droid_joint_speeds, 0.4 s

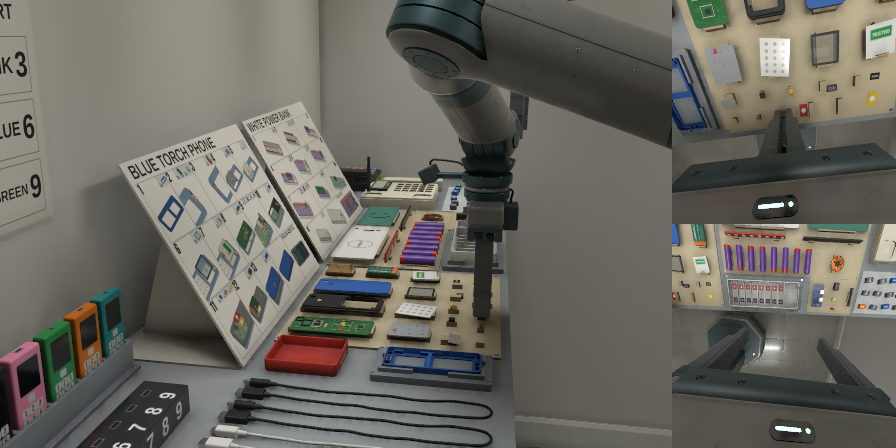R joints -10 126 18 115 124 -81 31, 451 -435 233, 0 0 -100, 0 -100 0, 128. L joints 113 12 -115 117 -78 63 -76, 462 -7 21, 0 0 -100, 10 -99 0, 7. Torso joints 619. Base. Camera 358 997 412, 30 -92 -26, -95 -31 -1

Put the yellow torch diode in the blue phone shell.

[0.00, 0.00, 0.00, 0.00, 0.00, 0.00, 0.00, 0.00, 0.02, 0.01, 0.02, 0.00, 0.02, 0.01, -0.01, 0.94, 0.000, 0.000, 0.000, 0.000]
